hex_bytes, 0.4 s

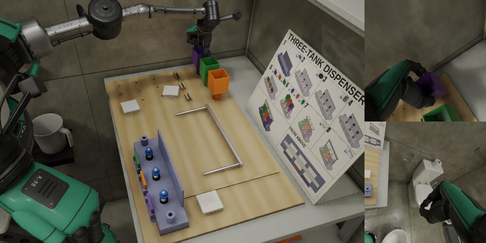R -131 406 213, 0 100 1, 95 1 -31, 0, tips 15 37 123, 18 49 125, 7 44 68, -10 41 61, -22 40 55. L 77 622 1070, 0 100 0, 30 0 -95, 53, tips 15 -11 125, 24 -79 125, 6 -79 126, -10 -40 66, -22 -39 60. Base. Camera 729, 0 68 73, 100 0 0

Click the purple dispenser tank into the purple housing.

800800800800800800FFF8008008008008008008008008008008008008008008007F57FD7618008008009FE80573B7D47F68767EA80187A7DD8018017D28078007E1800800800
